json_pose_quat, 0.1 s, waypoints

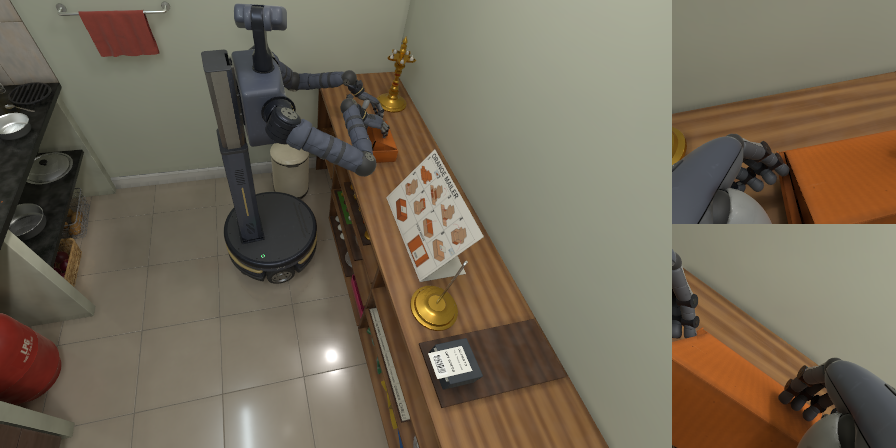R 529 -48 104, 22 -3 -97, 96 -15 22, 63, tips 14 8 124, 21 84 125, 4 87 125, -12 82 122, -27 81 109. L 567 84 84, -4 -53 -84, -100 5 1, 70, tips 16 -5 125, 21 -90 126, 4 -90 125, -13 -90 122, -27 -91 108. Base. Camera -121 -1247 1186, 23 55 -80, 95 -30 7
{"right": {"position": [0.529, -0.048, 0.104], "rotation": [0.083, 0.754, 0.647, 0.077], "gripper": 0.063, "thumb": [0.014, 0.008, 0.124], "index": [0.021, 0.084, 0.125], "middle": [0.004, 0.087, 0.125], "ring": [-0.012, 0.082, 0.122], "little": [-0.027, 0.081, 0.109]}, "left": {"position": [0.567, 0.084, 0.084], "rotation": [0.206, 0.664, -0.694, 0.188], "gripper": 0.070, "thumb": [0.016, -0.005, 0.125], "index": [0.021, -0.090, 0.126], "middle": [0.004, -0.090, 0.125], "ring": [-0.013, -0.090, 0.122], "little": [-0.027, -0.091, 0.108]}, "base": [0.000, 0.000, 0.000]}

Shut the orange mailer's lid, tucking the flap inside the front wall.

{"right": {"position": [0.533, -0.048, 0.106], "rotation": [0.076, 0.753, 0.650, 0.069], "gripper": 0.047, "thumb": [0.015, 0.014, 0.124], "index": [0.021, 0.081, 0.125], "middle": [0.004, 0.084, 0.125], "ring": [-0.012, 0.081, 0.122]}, "left": {"position": [0.568, 0.084, 0.072], "rotation": [0.199, 0.664, -0.696, 0.188], "gripper": 0.069, "thumb": [0.004, -0.005, 0.124], "middle": [0.004, -0.089, 0.125], "ring": [-0.013, -0.089, 0.122], "little": [-0.027, -0.091, 0.109]}}
